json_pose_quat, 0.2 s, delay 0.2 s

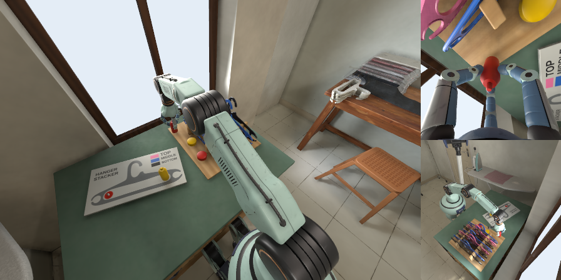R 668 -54 79, 7 0 -100, -34 94 -3, 30, tips 0 -23 146, 20 11 146, -20 11 146. Base. Camera 40 162 668, 52 -40 -75, -61 -80 0
{"arm": {"position": [0.668, -0.054, 0.079], "rotation": [0.034, -0.173, 0.984, -0.007], "gripper": 0.030, "thumb": [0.000, -0.023, 0.146], "index": [0.020, 0.011, 0.146], "middle": [-0.020, 0.011, 0.146]}, "base": [0.000, 0.000, 0.000]}

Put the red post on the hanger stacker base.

{"arm": {"position": [0.642, 0.033, 0.110], "rotation": [0.012, -0.330, 0.944, 0.005], "gripper": 0.016, "thumb": [0.000, -0.012, 0.142], "index": [0.006, 0.003, 0.139], "middle": [-0.005, 0.003, 0.139]}}
